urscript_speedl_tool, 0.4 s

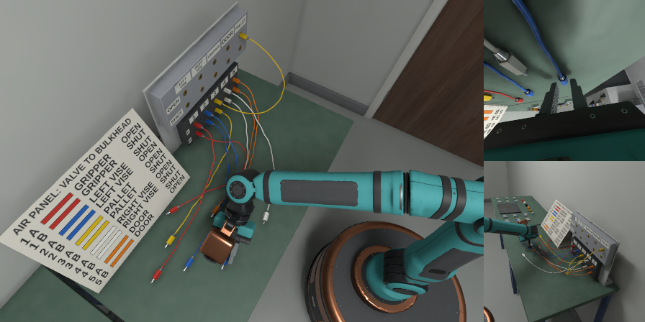R -31 871 177, -23 71 -67, 94 0 -33, 24. Camera 897, 2 87 49, 100 -2 0

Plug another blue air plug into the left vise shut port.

speedl(in_tool([0.005, 0.000, 0.007, 0.00, 0.00, 0.00]), a=5)
rq_move(255)
